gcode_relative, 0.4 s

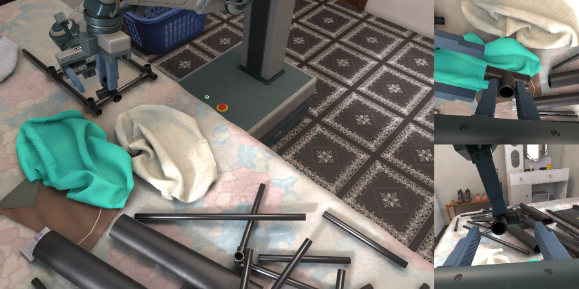R 674 104 231, 19 98 0, 98 -19 0, 72. L 672 157 260, 20 0 -98, 0 100 0, 23. Camera 915 725 744, -45 -44 -78, -70 71 0

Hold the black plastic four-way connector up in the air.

T1 G91 G1 X7.2 Y37.3 Z-0.3 A0.1 B0.0 C0.5 S72.0
T2 G91 G1 X0.0 Y-0.2 Z0.0 A0.0 B0.0 C0.0 S0.5
